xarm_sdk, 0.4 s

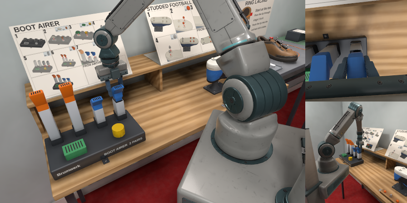R 566 -60 177, -1 0 -100, -53 -85 0, 37. Base. Camera 80 495 603, 41 -72 -56, -88 -46 -5
arm.set_servo_cartesian([566.0, -60.1, 177.2, -180.0, 0.4, -32.2])
arm.set_gripper_position(288)
base.move(0.0, 0.0, 0.0)

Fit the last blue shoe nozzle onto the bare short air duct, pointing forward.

arm.set_servo_cartesian([566.0, -61.4, 166.9, -179.8, 0.5, -32.2])
arm.set_gripper_position(218)
base.move(-0.1, 0.0, 0.0)
